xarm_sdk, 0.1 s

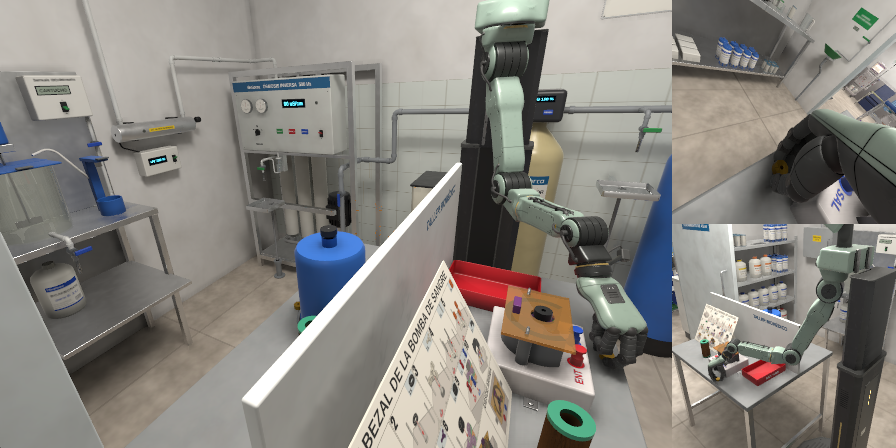R 631 315 19, 0 0 -100, 87 49 0, 19, tips 19 35 149, 31 73 151, 8 74 150, -13 49 80. Base. Camera 1381 85 576, -80 -46 -38, -47 88 -5
arm.set_servo_cartesian([631.0, 314.7, 19.3, 179.9, -0.1, 119.5])
arm.set_gripper_position(141)
arm.move_thumb(19.2, 35.3, 148.7)
arm.move_index(31.0, 73.1, 150.6)
arm.move_middle(7.9, 73.8, 149.9)
arm.move_ring(-13.1, 48.8, 79.6)
base.move(0.0, 0.0, 0.0)

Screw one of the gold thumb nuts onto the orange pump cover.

arm.set_servo_cartesian([630.8, 314.6, 18.2, 180.0, 0.0, 119.5])
arm.set_gripper_position(21)
arm.move_thumb(19.2, 36.2, 148.7)
arm.move_index(31.0, 71.1, 149.6)
arm.move_middle(7.9, 72.8, 149.9)
arm.move_ring(-13.1, 48.8, 79.8)
